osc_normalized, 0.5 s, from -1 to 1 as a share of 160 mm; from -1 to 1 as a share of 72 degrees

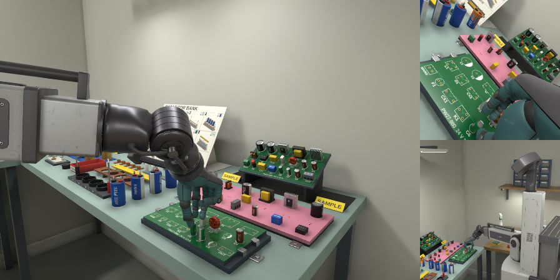R 627 -147 48, 1 2 -100, 91 42 1, 21, tips 15 30 122, 24 66 123, 6 66 122, -9 30 74, -19 32 67. Base. Camera 309 -566 312, 64 75 -18, 76 -65 0

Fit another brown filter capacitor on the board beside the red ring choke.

[0.699, -0.063, 0.080, -0.006, 0.007, -0.156, 0.47, 0.000, 0.000, 0.000, 0.000, 0.000, 0.000, 0.000, 0.000, 0.000, 0.001, 0.004, 0.021, 0.005, 0.001, 0.010, 0.000, 0.000, 0.000]
